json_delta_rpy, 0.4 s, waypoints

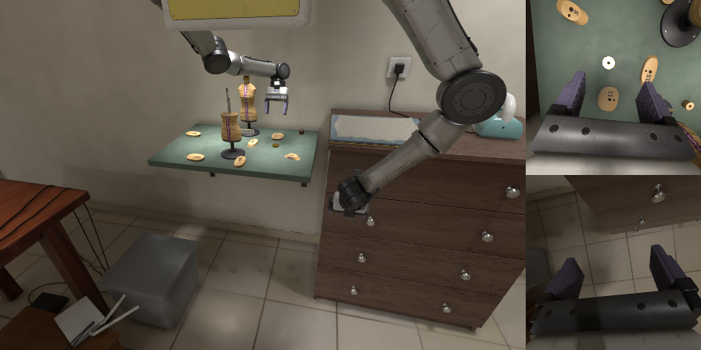R 87 -292 782, 58 0 -82, 0 -100 0, 94. L 495 32 980, -43 1 -90, 4 100 -1, 72. Base. Camera -644 -200 1340, 83 22 -51, 24 -97 -3

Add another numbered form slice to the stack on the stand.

{"right": {"position": {"x": -0.3, "y": -0.2, "z": 0.1}}, "left": {"position": {"x": 0.2, "y": 5.4, "z": -7.9}, "rotation": {"roll": 0.2, "pitch": 1.5, "yaw": -25.4}}, "base": {"forward": 0.0, "left": -0.1, "turn_left": 0.0}}
